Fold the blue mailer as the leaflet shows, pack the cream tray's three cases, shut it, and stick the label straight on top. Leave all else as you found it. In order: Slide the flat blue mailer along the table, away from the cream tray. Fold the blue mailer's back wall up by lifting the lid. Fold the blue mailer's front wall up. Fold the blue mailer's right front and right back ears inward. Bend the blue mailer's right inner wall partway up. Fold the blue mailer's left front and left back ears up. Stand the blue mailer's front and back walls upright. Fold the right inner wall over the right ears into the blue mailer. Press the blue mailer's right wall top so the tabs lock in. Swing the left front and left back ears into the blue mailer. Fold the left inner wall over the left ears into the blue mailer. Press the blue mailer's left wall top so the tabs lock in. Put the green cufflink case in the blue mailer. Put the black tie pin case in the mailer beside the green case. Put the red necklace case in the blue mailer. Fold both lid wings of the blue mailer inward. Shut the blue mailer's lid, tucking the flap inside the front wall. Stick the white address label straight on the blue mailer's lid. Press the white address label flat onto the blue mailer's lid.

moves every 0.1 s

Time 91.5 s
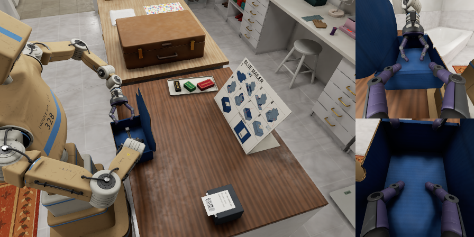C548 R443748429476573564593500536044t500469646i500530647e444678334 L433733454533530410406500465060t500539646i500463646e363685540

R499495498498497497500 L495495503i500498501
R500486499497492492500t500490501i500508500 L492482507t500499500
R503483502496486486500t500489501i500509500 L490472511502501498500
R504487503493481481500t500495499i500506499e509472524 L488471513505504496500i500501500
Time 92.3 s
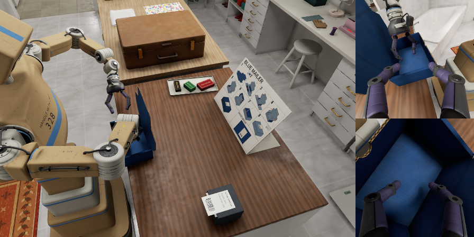C548 R448743431493591540553470579061t500461646i500539646e448662349 L428720462523549416403523487060t500538646i500461647e361671546

R506496503490472472500 L502492500525519484500
R505496502491473472500 L501493500526520484500
R505496502491473473500e494481529 L502492500527521483500e531465487
R506497502491475474500e493484527 L501493499527520483500
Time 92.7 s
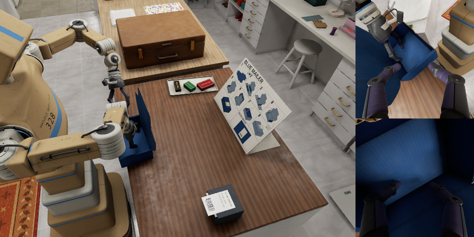C548 R451742432517594529504470595061t500461646i500539646e446653362 L429718463515573434414543527060t500538646i500461647e372659542

R506497502492477475500e493488526 L501493499527520483500
R507497502493479478500 L500493499527521483500
R511498503494484484500 L500493499527520483500
R515499504496490490500 L501493499527519484500
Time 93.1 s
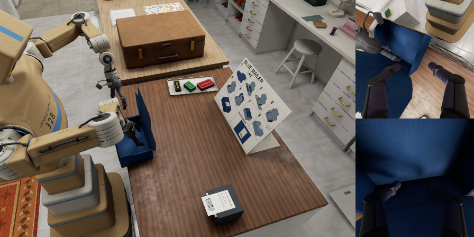C548 R456741434535590527471483594061t500461646i500539646e444649370 L429716464521590461439543567060t500538646i500461647e382646535

R521499505499495495500 L501493499526519484500
R528498508 L500494499525519484500
R535499509 L499494499523517485500
R539499511e498505509 L499494500521516487500
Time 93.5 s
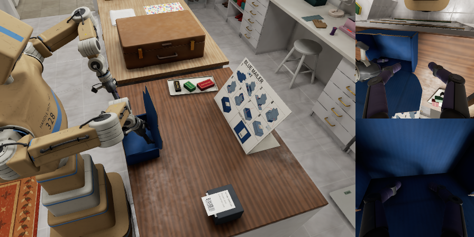C548 R469741437536589528468484593061t500461646i500539646e444650371 L430714465534593486469525592060t500538646i500461647e390635524

R538498510 L499496500513510492500
R532495509 L499498499
R510485503
R488471496
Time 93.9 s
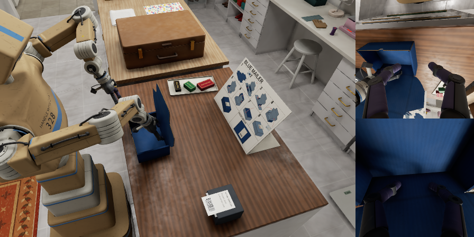C548 R478737440536589528468484593061t500461646i500539646e442650374 L431714465538592491476519595060t500538646i500461647e392632519

R476461489
R474460483
R475465474500500501500e502471475
R476473463499500503500e503476467
